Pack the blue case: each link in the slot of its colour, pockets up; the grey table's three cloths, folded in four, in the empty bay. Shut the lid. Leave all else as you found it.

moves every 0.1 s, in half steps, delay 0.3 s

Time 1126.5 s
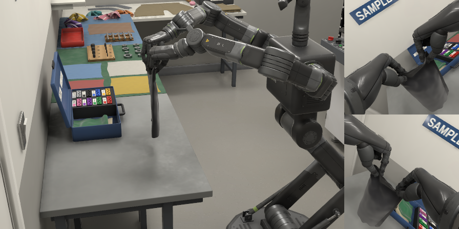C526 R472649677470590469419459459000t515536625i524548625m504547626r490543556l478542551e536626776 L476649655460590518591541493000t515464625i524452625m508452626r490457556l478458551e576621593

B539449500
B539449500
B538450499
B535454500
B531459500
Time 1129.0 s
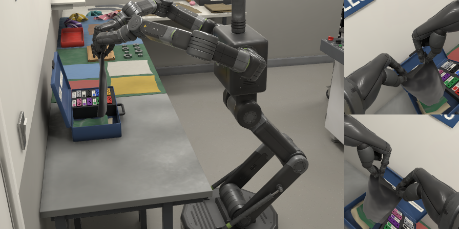C526 R419649723470590468418459459000t515537625i524548625m504547626r490543556l478542551e484625821 L423650702461590518591541492000t515464625i524452625m508452626r490457556l478458551e524621639

hold
hold
R502498502
hold
hold
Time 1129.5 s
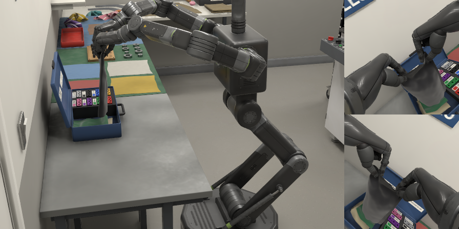C526 R419649723470590468418459459000t515537625i524548625m504547626r490543556l478542551e484625821 L423650701461590518591541493000t515464625i524452625m508452626r490457556l478458551e524621639

hold
hold
hold
hold
hold
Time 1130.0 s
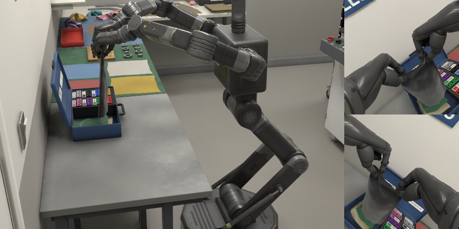C526 R419650723470590468418459459000t515537625i524548625m504547626r490543556l478542551e484626821 L423650701461590518591541493000t515464625i524452625m508452626r490457556l478458551e524621639

hold
hold
hold
hold
hold
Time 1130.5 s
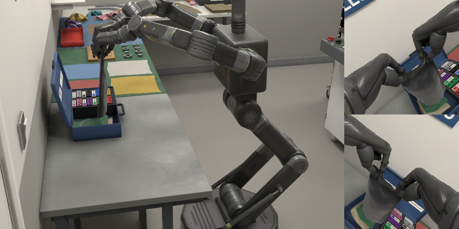C526 R419650724470590468418459459000t515537625i524548625m504547626r490543556l478542551e484626821 L423650701461590518591541493000t515464625i524452625m508452626r490457556l478458551e524621639

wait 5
R496498500500500502500 L496498498500500502500
R486500497 L486500495
R472502493500500504500 L474502491500500504500
R460502490500500506500 L463502486498500506500
R457504488500500508500 L457502484498500508500
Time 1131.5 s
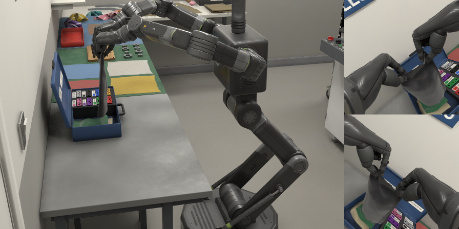C526 R418649723470590468419458459000t515537625i524548625m504547626r490543556l478542551e484626821 L423650701460590518591541493000t515464625i524452625m508452626r490457556l478458551e524621639

R456502490498500510500 L457502484498500508500
R456506492498500508500 L459504486500498508500
R456508492498500508500e489512473 L460508488500498508500e479512517
R458512492500500508500 L460512488498500508500e481512517
R458514494500500508500 L459514488498500508500
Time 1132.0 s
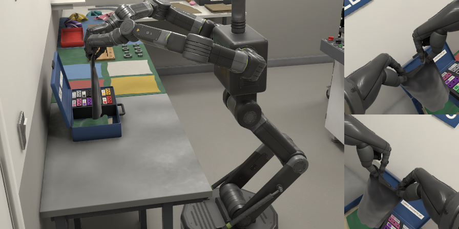C526 R409651720466588468421454460000t515537625i524548625m504547626r490543556l478542551e482629816 L413651698456588517589545492000t515464625i524452625m508452626r490457556l478458551e520624641

R458518496500502508500 L460518490500500508500
R460520496498502506500 L462518490500500506500
R470516497500500506500 L470516493498500504500
R480510499500500504500 L480508495498500504500
R490502502 L492502498
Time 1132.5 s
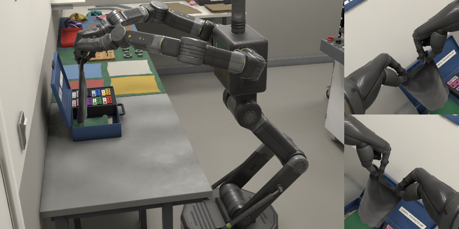C526 R398654718461586467424449460000t515536625i524548625m504547626r490543556l478542551e479632810 L402654695451586516586551492000t515464625i524452625m508452626r490457556l478458551e515628645

R498498504 L500498498
hold
hold
hold
hold
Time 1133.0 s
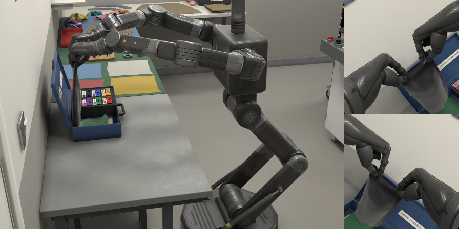C526 R392657717459585466425447461000t515536625i524548625m504547626r490543556l478542551e478635807 L397657694449585516585553491000t515464625i524452625m508452626r490457556l478458551e512631648

hold
hold
hold
hold
hold
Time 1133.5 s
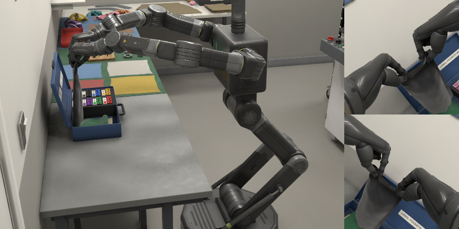C526 R392657717459584466425447461000t515536625i524548625m504547626r490543556l478542551e478635807 L397657694449584516585553491000t515464625i524452625m508452626r490457556l478458551e512631648

hold
hold
hold
hold
hold
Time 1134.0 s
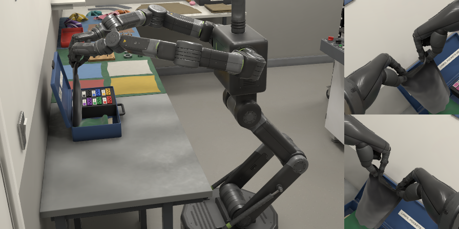C526 R392657717459584466425447461000t515536625i524548625m504547626r490543556l478542551e478635807 L397657694449584516585553491000t515464625i524452625m508452626r490457556l478458551e512631648

hold
hold
hold
hold
hold
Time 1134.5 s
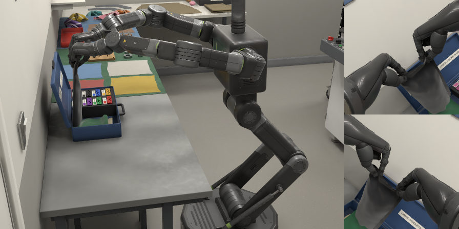C526 R392657717459584466425447461000t515536625i524548625m504547626r490543556l478542551e478635807 L397657694449584516585553491000t515464625i524452625m508452626r490457556l478458551e512631648

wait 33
R510510504 L512510501
R520524507 L522522501500500498500
R530534507500500496500 L532532501502500496500
R536534510502500494500 L538534504502498496500
R542534510502500494500e503504526 L544536506500500494500e513504479
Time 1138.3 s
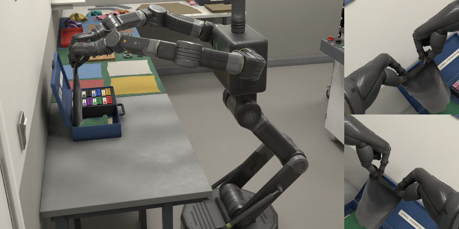C526 R393657717459584466425447461000t515537625i524548625m504547626r490543556l478542551e478636807 L397658694449584516584553491000t515464625i524452625m508452626r490457556l478458551e512632647

R545532512502500492500e505502526 L546534506500500492500e515500479
R547530512502500490500e507502528 L548528506500500490500
R549528512503500488500e505500522 L552528506503500488500
R549528512503500488500 L552528506503500488500
R549526512503500488500 L550528506501500486500
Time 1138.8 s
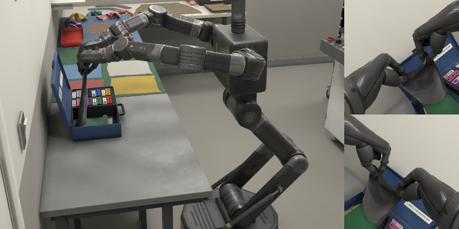C526 R402666718462586467423451460000t515537625i524548625m504547626r490543556l478542551e478637814 L406666696452586516587549492000t515464625i524452625m508452626r490457556l478458551e516633641

R548530510503500488500 L550530506501500486500
R548530510503500488500 L548530506501500488500
R548532510503500488500 L548532506503500488500
R545532512503500488500 L548532506503500488500e511500488
R543534512502500490500 L548534506503500488500
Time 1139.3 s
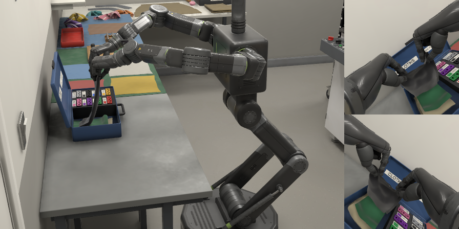C526 R414674721471590468418459459000t515537625i524548625m504547626r490543556l478542551e479638819 L418674698461590518591541493000t515464625i524452625m508452626r490457556l478458551e519634636

R543536512502500490500 L544536506500500490500
R542540510502500490500e502506508 L542540506500500490500
R538542510502502490500 L540542506500500490500
R538542508502500490500 L538542504500500490500
R536544508502500492500 L536544504502500490500
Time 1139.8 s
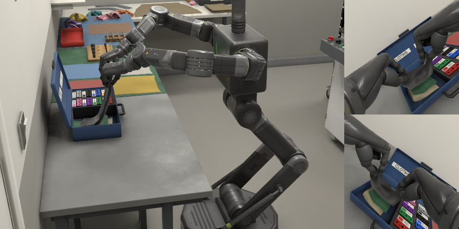C526 R425683723479593470415467458000t515537625i524548625m504547626r490543556l478542551e480641824 L430683700469593520594532494000t515464625i524452625m508452626r490457556l478458551e522635633

R532542509502500494500 L534542504500500492500
R528540509502500494500 L532540505500500494500
R522532507 L524532503e502510494
R516524505 L516524501500500498500
R510512502 L510512498
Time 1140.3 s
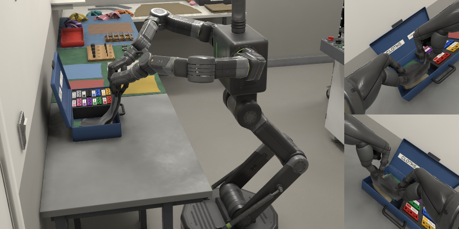C526 R434694725486595471413474458000t515537625i524548625m504547626r490543556l478542551e480645826 L439694702476595521597525495000t515464625i524452625m508452626r490457556l478458551e523640630

hold
hold
hold
hold
L502498500
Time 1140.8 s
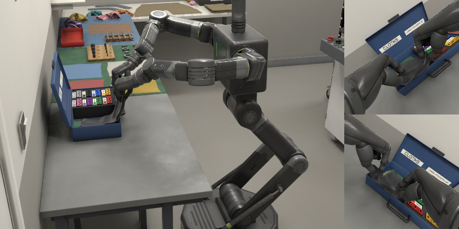C526 R438700725487595472413476458000t515537625i524548625m504547626r490543556l478542551e480647827 L442700703478595521597524494000t515464625i524452625m508452626r490457556l478458551e523642629

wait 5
R492498502 L494498498500500502500
R482500499500500504500 L482500495500500504500
R470506497500500508500 L470504493498500506500
R462510496498500510500e494512490 L462508490498500510500
R456514496498500510500 L458514492497500512500
R458516496498500510500 L460518492498500510500
R462520496499500512500 L462520490498500510500
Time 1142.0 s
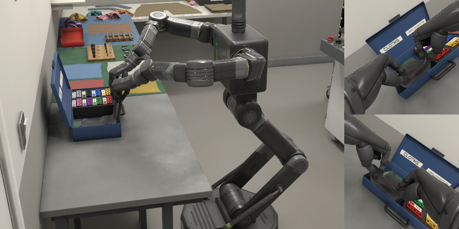C526 R433700725484595471413473458000t515537625i524548625m504547626r490543556l478542551e479649826 L437700702475595521596527494000t515464625i524452625m508452626r490457556l478458551e522643630

R464524496499500512500 L464524490497500512500
R466530496497500512500 L466528492499500512500e488532509
R464532496497502512500 L468530493499500512500
R466532496497502512500t502522492 L468532493497500512500
R466534496497500512500 L468534493498500510500
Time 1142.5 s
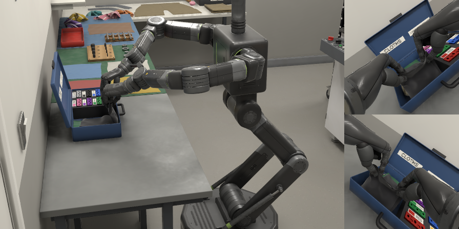C526 R423706723476592470416465458000t515537625i524548625m504547626r490543556l478542551e478654822 L427706700466592519593535493000t515464625i524452625m508452626r490457556l478458551e519650632

R468532499498500510500 L468532493498500510500
R466532498500500510500 L468532493498500510500
R466532496500502510500e497532480 L468532493498498510500
R468532497498502510500e499532480 L468530493500498510500
R474524499498500508500e501528486 L474522493500500508500
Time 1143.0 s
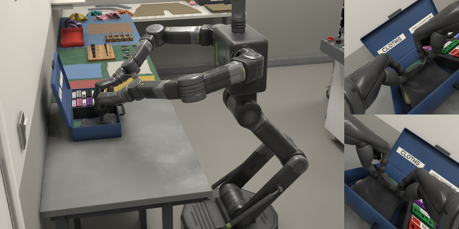C526 R414715721468589468420457459000t515537625i524548625m504547626r490543556l478542551e477663819 L418714698459589518590543492000t515464625i524452625m508452626r490457556l478458551e516659635

R484514501 L484514493
R494506504 L494506498
hold
hold
hold
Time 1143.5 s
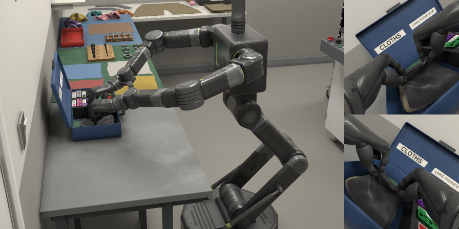C526 R407721720464587467422452460000t515537625i524548625m504547626r490543556l478542551e476670815 L411721697454587517588548492000t515464625i524452625m508452626r490457556l478458551e514668638

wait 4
R500498502
R494498502 L494496496
R490500502 L486496495500500502500
R488500501 L482496495
R490500502 L480496493
R490500502 L480496493
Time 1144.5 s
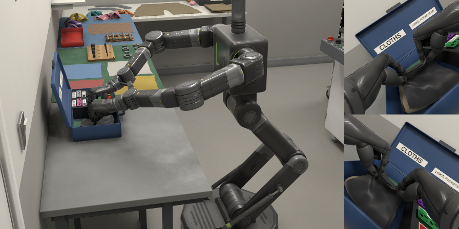C526 R407721719463587467422452460000t515537625i524548625m504547626r490543556l478542551e476671814 L411721697454587517587548492000t515464625i524452625m508452626r490457556l478458551e513668639

R492500502 L482496493
L488496495
R498498504
hold
hold
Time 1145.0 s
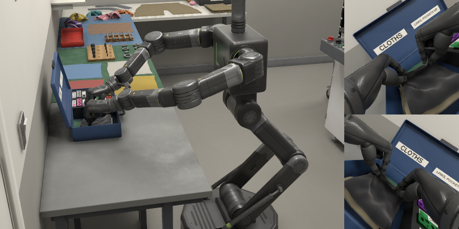C526 R404722719463587466422452460000t515537625i524549625m504547626r490543556l478542551e476671813 L406721696453587517587549492000t515464625i524452625m508452626r490457556l478458551e511668642

hold
R500496502t502518493i497492497m501493495r500500501 L500494498t502481493i498507497m497507495r500500501l500500501
R498494502t501504497i500506500m502507499r500499502l501499503 L496494498t501495497i501491502m499493499r500501502
R496494502t500487500i502523502m502520501r500499505l501497505 L496492498t501512499i501478502m501476501r500501505l501501504
R496494500t500480500i501523501m501525501r500498505l500498504 L496492500t501518500i500475502m500473501r500502505l501502505
R496492496500500502500t499479501i500519500m502519500r500499504 L496492502t500520500i500479499m499479499
R496492496t500489500i498510498m501513499l500500502 L496492502t500511500i499487498m499491499r500500502
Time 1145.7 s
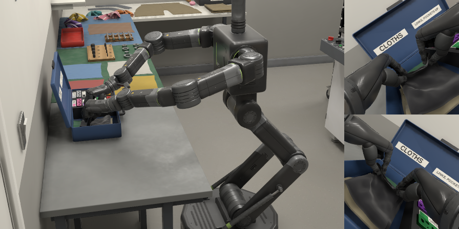C526 R403721719463587467422452460000t515538624i524551626m504548625r490543557l478542552e476671812 L404720696453587517587549492000t514464625i524452625m506450625r490457557l478458552e511668643

R498494498r500500502 L496494502i499495498r500500502l500500502
R498494498r500500502 L498494502t500501500i499498499r500500502
R498492498i500501500r500500502l500500502 L498494502r500500502l500500502e494488508
R498492498r500500502 L496492502r500500502e492488510
R498494498 L496492502
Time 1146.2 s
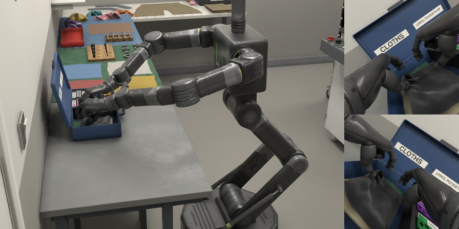C526 R401720718463587467422451460043t515518625i524575625m506575625r490541562l478539557e476670811 L403719695453587517587549492044t515483624i524424625m506424625r490459562l478460557e510667643

R496494498l501500501 L498494502
R496494498r500499501 L498494502r500501501l501501501
R496494498 L496494502
R498494498 L496494500
R498492500 L498494500
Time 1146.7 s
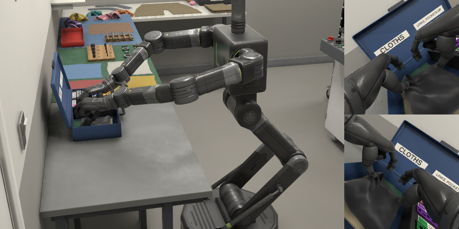C526 R400719718463587467423451460044t515517624i524576625m506576625r490541565l478539559e475670810 L401718696453587517587549492044t515483624i523424625m507423626r490459565l478460559e509665645

R500494500
L500496502
hold
hold
hold
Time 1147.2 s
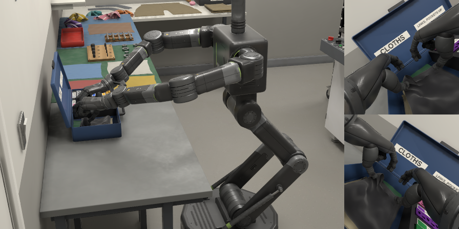C526 R399718717463587467422451460044t515517624i524576625m506576625r490540566l479539559e475669809 L400718696453587517587549492044t515483624i523424625m507423626r490460566l479461560e508664646

hold
hold
L504496500
hold
L504496500
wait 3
R504494500 L500498500500500502500
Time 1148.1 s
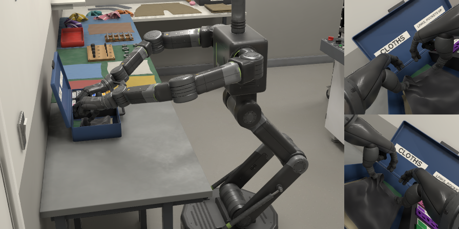C526 R399718717463587467422451460044t515517624i524576625m506576625r490540566l479539559e475669809 L400717696453587517587549492044t515483624i523424625m507423626r490460566l479461560e508664646

R504490502 L498500500500500504500
R502490502 L494500498498500506500
R502490502 L494502498498500508500
R502490502 L492500500500500508500
R502486502 L494502500500500508500
R504486504 L490498498498500510500
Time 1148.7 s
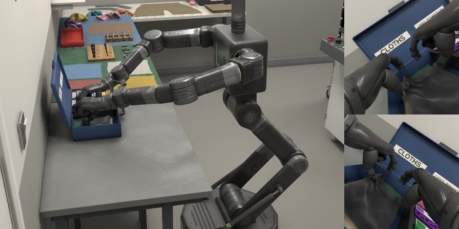C526 R399717717462587467422451460044t515517624i524576625m506576625r490540566l479539559e475668809 L399718695450585516586551492044t515483624i523424625m507423626r490460566l479461560e508666646

R504486504 L490500498498500510500
R504488504 L488500495500500508500
R504486502e498484498 L488502495500500508500
R506486502 L486498493498500508500
R506486500 L490498496498500508500
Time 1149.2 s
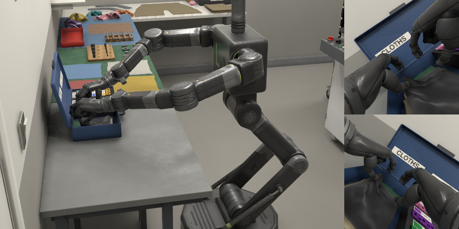C526 R399715718462587467422451460044t515517624i524576625m506576625r490540566l479539559e475666810 L396718695444582515582557491044t515483624i523424625m507423626r490460566l479461560e509672646

R506488502 L492492496500500508500
R506484502 L494488498
R506484502 L496480498
R506486502 L500476500
R506488502 L504474500
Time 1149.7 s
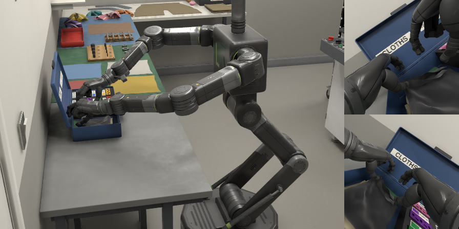C526 R400712718463587467422451460044t515517624i524576625m506576625r490540566l479539559e475663811 L393718693439578514578562490044t515483624i523424625m507423626r490460566l479461560e509677648

R504488502 L506474500
R504486502 L508476500500500498500
R504486502 L510476500
R506486502 L512476501500500496500
R506488502 L512476501
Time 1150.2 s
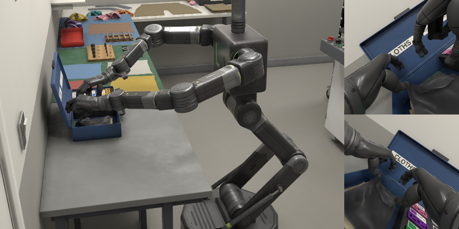C526 R401709719463587467422451460044t515517624i524576625m506576625r490540566l479539559e475662812 L393712693439578514578562490044t515483624i523424625m507423626r490460566l479461560e509674647

R506488502 L510478500
R504490502 L510482500500500498500e498474496
R504492500
L504492500
hold
